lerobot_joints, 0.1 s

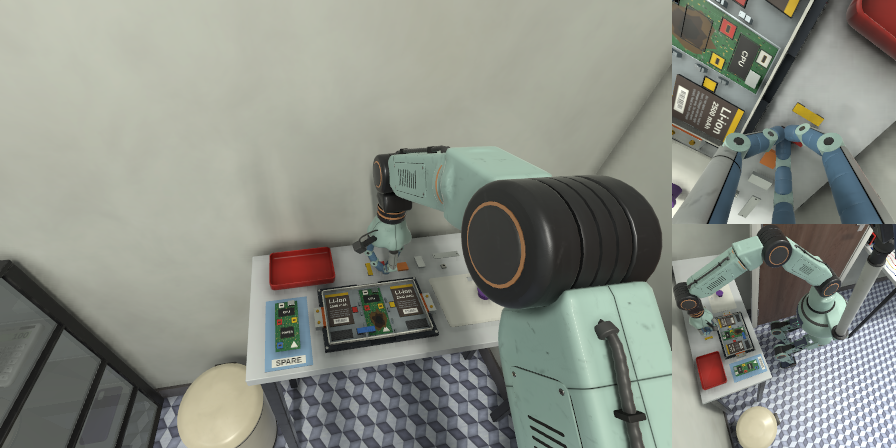R joints -14 35 74 -3 65 1, 540 138 817, -9 -2 -100, 97 25 -9, 0, tips 0 -7 146, 7 4 146, -8 4 146. Torso joints 134. Base. Camera 69 217 1390, 73 6 -68, 8 -100 0
{"j1.pos": -14.1, "j2.pos": 35.3, "j3.pos": 73.8, "j4.pos": -3.1, "j5.pos": 64.8, "j6.pos": 1.2, "grip.pos": 0, "thumb_x.pos": 0.0, "thumb_y.pos": -6.9, "thumb_z.pos": 145.9, "index_x.pos": 7.5, "index_y.pos": 4.0, "index_z.pos": 146.2, "middle_x.pos": -8.3, "middle_y.pos": 3.8, "middle_z.pos": 146.0, "t1.pos": 134.3, "forward.pos": 0.0, "left.pos": 0.0, "turn_left.pos": 0.0}

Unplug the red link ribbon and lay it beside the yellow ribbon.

{"j1.pos": -14.2, "j2.pos": 35.3, "j3.pos": 73.9, "j4.pos": -3.1, "j5.pos": 64.7, "j6.pos": 1.1, "grip.pos": 1, "thumb_x.pos": 0.0, "thumb_y.pos": -9.9, "thumb_z.pos": 145.9, "index_x.pos": 8.4, "index_y.pos": 5.0, "index_z.pos": 145.2, "middle_x.pos": -8.3, "middle_y.pos": 4.8, "middle_z.pos": 145.0, "t1.pos": 134.3, "forward.pos": -0.1, "left.pos": -0.2, "turn_left.pos": 0.0}
